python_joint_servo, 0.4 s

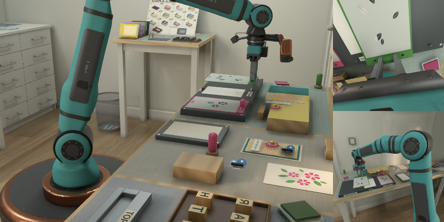R joints -80 10 97 0 73 28, 182 677 73, -1 0 -100, -79 62 0, 27. Base. Camera 1437 -98 422, -90 30 -32, 32 95 0
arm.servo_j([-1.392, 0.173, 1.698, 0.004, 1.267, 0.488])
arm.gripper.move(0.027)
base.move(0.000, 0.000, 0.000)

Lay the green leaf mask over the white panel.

arm.servo_j([-1.296, 0.131, 1.785, -0.002, 1.225, 0.393])
arm.gripper.move(0.017)
